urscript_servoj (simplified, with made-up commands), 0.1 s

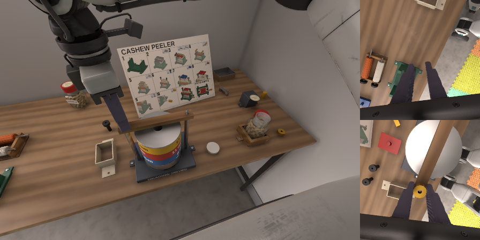R joints 120 2 -104 83 -58 84 -27, 414 46 228, -1 -1 -100, -98 -21 1, 26. L joints 127 63 -103 93 108 -109 -30, 429 379 304, 0 0 -100, -88 -48 0, 25. Torso joints 340. Base. Head -17 49. Camera 144 -24 506, 63 -19 -75, -29 -96 0
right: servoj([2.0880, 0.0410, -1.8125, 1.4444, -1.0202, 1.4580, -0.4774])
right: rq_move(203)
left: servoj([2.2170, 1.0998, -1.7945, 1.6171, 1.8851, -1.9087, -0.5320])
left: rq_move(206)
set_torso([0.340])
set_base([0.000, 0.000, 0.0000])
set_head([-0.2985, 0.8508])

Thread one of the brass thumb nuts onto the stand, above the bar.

right: servoj([2.1407, 0.0169, -1.8855, 1.4422, -0.9560, 1.3917, -0.0441])
right: rq_move(255)
left: servoj([2.2128, 1.1005, -1.7966, 1.6133, 1.8828, -1.9049, -0.5373])
set_torso([0.341])
set_base([0.000, 0.000, 0.0002])
